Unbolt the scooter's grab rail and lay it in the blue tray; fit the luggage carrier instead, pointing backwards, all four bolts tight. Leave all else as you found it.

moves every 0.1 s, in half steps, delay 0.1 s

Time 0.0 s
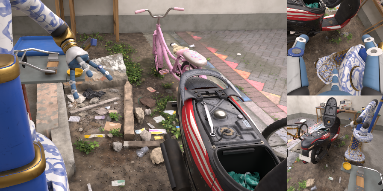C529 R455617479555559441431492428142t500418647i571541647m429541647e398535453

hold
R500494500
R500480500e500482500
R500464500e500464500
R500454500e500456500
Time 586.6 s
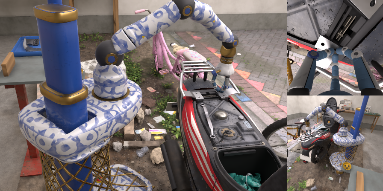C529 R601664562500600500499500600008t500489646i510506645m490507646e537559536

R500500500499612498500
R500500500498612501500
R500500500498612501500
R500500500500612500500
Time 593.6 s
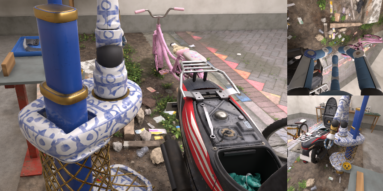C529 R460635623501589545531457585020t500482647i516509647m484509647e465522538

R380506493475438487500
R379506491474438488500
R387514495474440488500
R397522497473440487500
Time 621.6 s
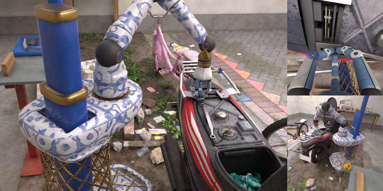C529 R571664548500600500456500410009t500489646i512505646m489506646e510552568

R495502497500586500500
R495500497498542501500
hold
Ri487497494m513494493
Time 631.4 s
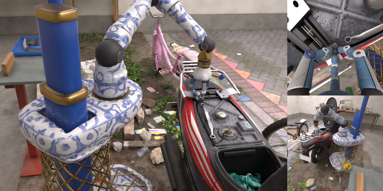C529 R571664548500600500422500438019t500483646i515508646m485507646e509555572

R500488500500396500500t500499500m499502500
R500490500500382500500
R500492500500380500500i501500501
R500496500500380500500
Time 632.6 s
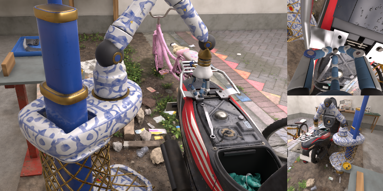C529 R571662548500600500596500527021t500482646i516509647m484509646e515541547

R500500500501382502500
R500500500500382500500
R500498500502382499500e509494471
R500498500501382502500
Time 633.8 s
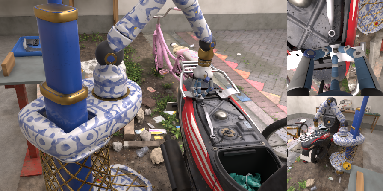C529 R571663548500600500404500529021t500482646i516509647m484509646e523539524

R500508500500404500500
R500508500500452500500
R500506500t500505500i495498499m504499500
hold
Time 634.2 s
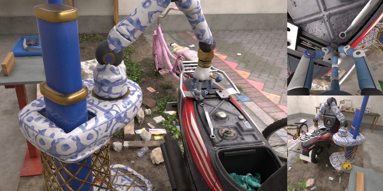C529 R571664547500600500401500485020t500483647i516508647m484509646e525541520

R500500500500500500500t500505500i495498500m504498500
Rt500504500i496498500m504498500
R500500500t500501500i499499500m500499500
Rt500504498i495497497m504497497
Rt500505497i493496496m506496496
Rt500506497i492496496m507496497
R500500500500522500500i492495496m507496497e496498514
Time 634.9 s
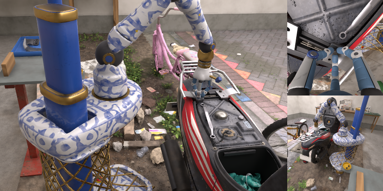C529 R571664547500600500401500485010t500488646i511507646m488507646e525541520

R500500500500570500500t500507497i491495495m508495496
R500500500500606500500i490495495m509495496
R500500500500618500500t500508496i489495494m510494495
R500500500498618501500t500509496i487494493m511493494
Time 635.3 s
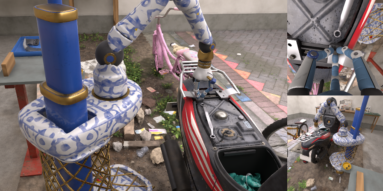C529 R571664547500600500408500540009t500488646i511506646m489507646e523540527

R498502501498618501500t500510495i486493492m512493493
R498502501499618498500
R500500500499618498500
R500502500498620501500
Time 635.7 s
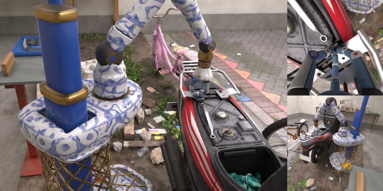C529 R571664547501600500474500596009t500488646i511506646m489506646e521540534

R500502500498620501500e489506542
R500500500500618500500
R501500502500618500500
R500502500500620500500
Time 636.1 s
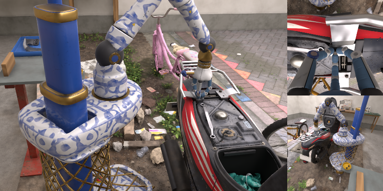C529 R571664547500600500559500580008t500488646i511506646m489506646e518541542

R500502500497618500500
R500502500497618500500
R500500500500620500500e487514543
R500500500500620500500
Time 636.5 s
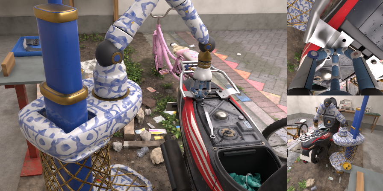C529 R571664547500600500600500504008t500488646i510506646m489506646e516543551

R500502500499618498500
R500502500499620498500
R500500500498618501500
R500502500498616501500
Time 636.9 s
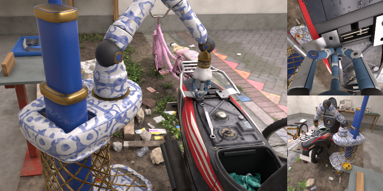C529 R571664548500600500565500424008t500488646i510506646m489506646e513547559

R500502500499620498500
R499500498499620498500
R499502498500618500500
R499502498500618500500e489532542
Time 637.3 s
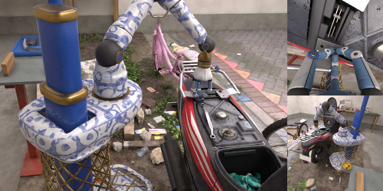C529 R571664548500600500482500402008t500488646i510506646m489506646e510552567

R499500498500618500500
R500502500498598501500i488492493m513495493
R500502500498552501500
hold
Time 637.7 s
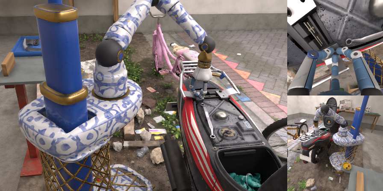C529 R571665547500600500419500442008t500489646i510506646m489506646e509557573

hold
Rt500508496i490494494m511495494
Rt500503499i496497498m504498498
Rt500499500i501500500m499500500
Ri501501500m499501500
Rt500498500i502501500m499501500
Rt500497500i502501500m498501500
Rt500496500i503502500m497502500
Rt500496500i503502500
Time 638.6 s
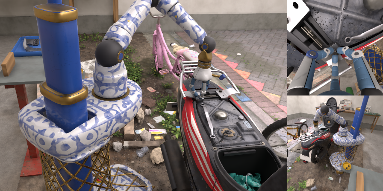C529 R571665547500600500418500443013t500486646i512507646m487507646e509557573

Rt500496500i503502500m497502500
R500500500i503502500
R500500500500494500500t500497501
R500496500500454500500t500497501i502501501m499501501
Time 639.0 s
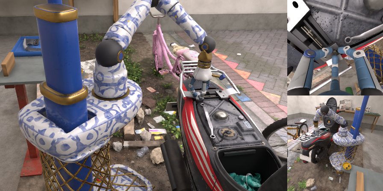C529 R571665547500600500418500443020t500483645i515509646m484509646e509557573

R500490500500410500500t500501500i497498499m503499499
R499488498500386500500t500506497i491495496m509495496
R500490500500382500500t500510495i487492493m513493493
R500494500501380502500t500498502i503501502m497501502e508474464
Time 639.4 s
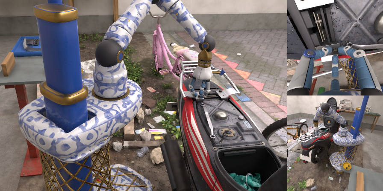C529 R571663547500600500472500404012t500485644i511507644m489507644e510550566

R500498500501382502500t500495503m493504504
R500500500501380502500
R502498499503380500500
R500498500503382500500
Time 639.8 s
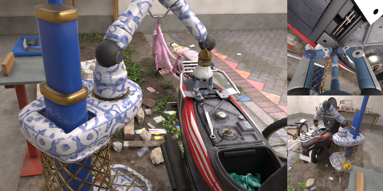C529 R571663548500600500558500418019t500482646i515508646m485509646e512545557

R500500500500382500500
R500500500500380500500
R500500500501382502500e512488468
R499500498501382502500
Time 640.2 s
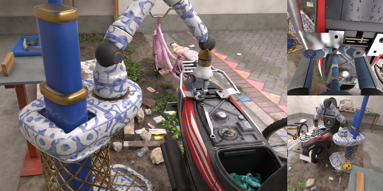C529 R571662547500600500600500505020t500482646i516509647m484509647e515542550

R500500500500382500500
R502498499500380500500
R500498500501382502500
R501500502503382500500
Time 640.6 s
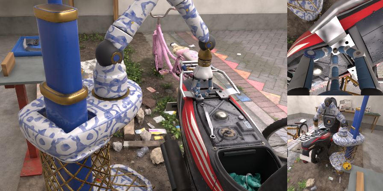C529 R571662547500600500567500574020t500482646i516509647m484509647e517540541

R500500500503384500500
R499500498500382500500
R500500500500382500500
R500500500500382500500e509500471
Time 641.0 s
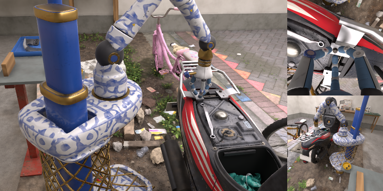C529 R571662547500600500484500599020t500482646i516509647m484509647e520539533

R500498500500382500500
R500500500501380502500
R500502500503382500500
R500506500503382500500
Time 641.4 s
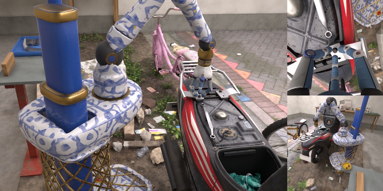C529 R571663547500600500413500549020t500482646i516509647m484509647e523539526

R500508500500388500500
R500508500500426500500
R500506500t500502500i498499500m502499500
R500504500t500505500i495498500m504498500
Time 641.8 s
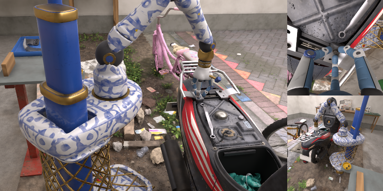C529 R571664547500600500401500484020t500482646i516509647m485509647e525541521

Rm504497500
Rt500505500i495497500m504497500
R500502500500500500500t500502499i497498498m503498498
Rt500505497i492496495m508496495
